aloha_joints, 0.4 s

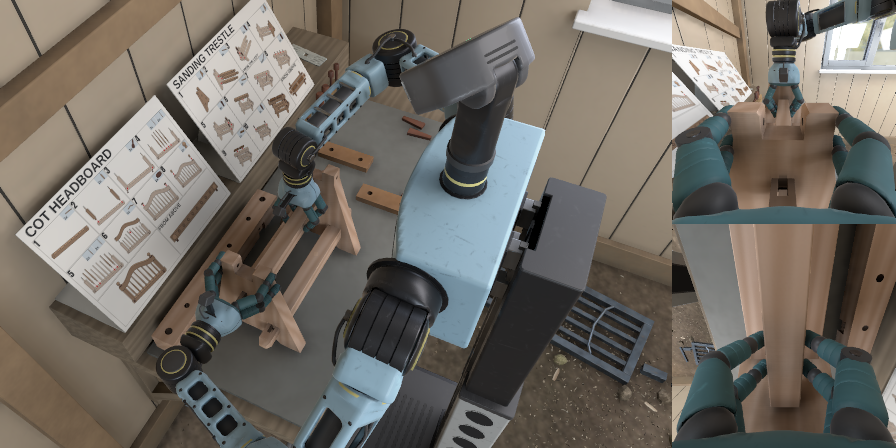R joints 77 40 -95 115 -104 83 -102, 392 -104 181, 0 0 -100, 100 -3 0, 29, tips 18 -22 130, 19 23 131, -19 23 131, -19 -22 130. L joints 6 45 -24 97 136 -70 -7, 398 109 251, -3 -100 1, -100 3 0, 93, tips 19 53 131, 19 -56 132, -19 -63 131, -19 60 132. Torso joints 813. Base. Camera -14 578 1201, 26 -55 -80, -91 -42 0
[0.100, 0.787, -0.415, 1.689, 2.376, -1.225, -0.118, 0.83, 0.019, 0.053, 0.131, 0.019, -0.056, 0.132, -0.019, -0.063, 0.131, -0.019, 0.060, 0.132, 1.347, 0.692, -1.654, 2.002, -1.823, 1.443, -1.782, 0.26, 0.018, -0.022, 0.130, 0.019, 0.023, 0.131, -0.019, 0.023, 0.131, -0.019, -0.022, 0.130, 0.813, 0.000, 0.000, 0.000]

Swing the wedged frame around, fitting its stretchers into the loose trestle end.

[0.103, 0.774, -0.419, 1.673, 2.376, -1.232, -0.131, 0.86, 0.019, 0.056, 0.131, 0.019, -0.058, 0.131, -0.019, -0.065, 0.131, -0.019, 0.063, 0.132, 1.346, 0.684, -1.655, 1.996, -1.823, 1.437, -1.784, 0.28, 0.018, -0.024, 0.130, 0.019, 0.026, 0.131, -0.019, 0.026, 0.131, -0.019, -0.024, 0.130, 0.813, 0.000, 0.000, 0.000]
